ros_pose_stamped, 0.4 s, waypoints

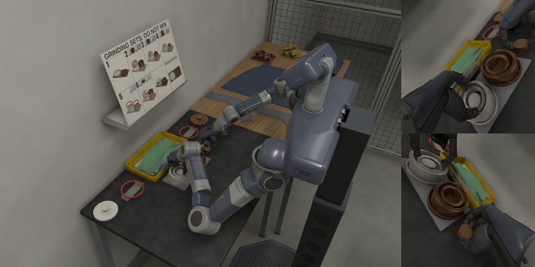R 515 -165 32, 0 0 -100, 91 42 0, 32, tips 15 20 124, 24 67 125, 6 68 125, -10 43 56, -22 42 51. L 533 58 67, 0 -1 -100, -91 42 -1, 52, tips 15 -13 124, 24 -80 125, 6 -80 125, -10 -40 62, -21 -39 56. Base. Camera -92 982 1170, 38 -68 -63, -87 -49 1
right_pose: {position: {x: 0.5150, y: -0.1647, z: 0.0324}, orientation: {x: 0.540, y: 0.842, z: 0.000, w: 0.002}}
right_gripper: {position: 0.0323}
right_thumb: {thumb_x: 0.0150, thumb_y: 0.0202, thumb_z: 0.1242}
right_index: {index_x: 0.0235, index_y: 0.0673, index_z: 0.1253}
right_middle: {middle_x: 0.0061, middle_y: 0.0677, middle_z: 0.1252}
right_ring: {ring_x: -0.0101, ring_y: 0.0431, ring_z: 0.0557}
right_little: {little_x: -0.0218, little_y: 0.0416, little_z: 0.0512}
left_pose: {position: {x: 0.5331, y: 0.0579, z: 0.0672}, orientation: {x: -0.538, y: 0.843, z: -0.003, w: 0.000}}
left_gripper: {position: 0.0523}
left_thumb: {thumb_x: 0.0152, thumb_y: -0.0126, thumb_z: 0.1245}
left_index: {index_x: 0.0240, index_y: -0.0799, index_z: 0.1254}
left_middle: {middle_x: 0.0064, middle_y: -0.0798, middle_z: 0.1251}
left_ring: {ring_x: -0.0101, ring_y: -0.0401, ring_z: 0.0617}
left_little: {little_x: -0.0215, little_y: -0.0394, little_z: 0.0561}
base: {forward: 0.0000, left: 0.0000, turn_left: 0.000}

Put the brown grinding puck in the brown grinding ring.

right_pose: {position: {x: 0.5150, y: -0.1645, z: 0.0421}, orientation: {x: 0.540, y: 0.842, z: 0.000, w: 0.002}}
right_gripper: {position: 0.0175}
right_thumb: {thumb_x: 0.0169, thumb_y: 0.0443, thumb_z: 0.1183}
right_index: {index_x: 0.0218, index_y: 0.0545, index_z: 0.1214}
right_middle: {middle_x: 0.0055, middle_y: 0.0550, middle_z: 0.1202}
right_ring: {ring_x: -0.0102, ring_y: 0.0435, ring_z: 0.0555}
right_little: {little_x: -0.0214, little_y: 0.0413, little_z: 0.0515}
left_pose: {position: {x: 0.5330, y: 0.0580, z: 0.0671}, orientation: {x: -0.537, y: 0.844, z: -0.004, w: -0.003}}
left_gripper: {position: 0.0515}
left_thumb: {thumb_x: 0.0153, thumb_y: -0.0130, thumb_z: 0.1245}
left_index: {index_x: 0.0240, index_y: -0.0801, index_z: 0.1254}
left_middle: {middle_x: 0.0064, middle_y: -0.0799, middle_z: 0.1250}
left_ring: {ring_x: -0.0102, ring_y: -0.0402, ring_z: 0.0647}
left_little: {little_x: -0.0213, little_y: -0.0391, little_z: 0.0589}
